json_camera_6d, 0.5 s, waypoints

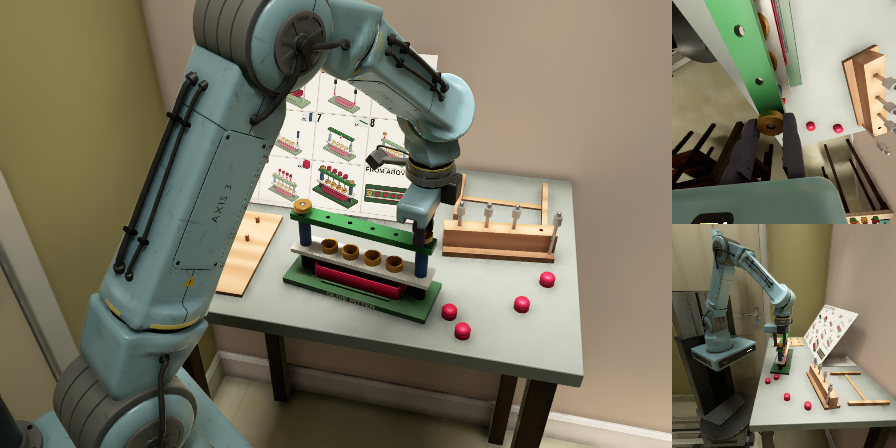R 134 3 941, 3 79 62, 43 -57 70, 27. Base. Camera 736, -3 -79 -62
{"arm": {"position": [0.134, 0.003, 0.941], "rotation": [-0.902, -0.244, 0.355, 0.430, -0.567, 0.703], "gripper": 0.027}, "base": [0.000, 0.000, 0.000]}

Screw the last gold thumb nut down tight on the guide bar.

{"arm": {"position": [0.142, 0.011, 0.932], "rotation": [-0.005, -0.618, 0.786, 1.000, -0.026, -0.014], "gripper": 0.000}, "base": [0.000, 0.000, 0.001]}
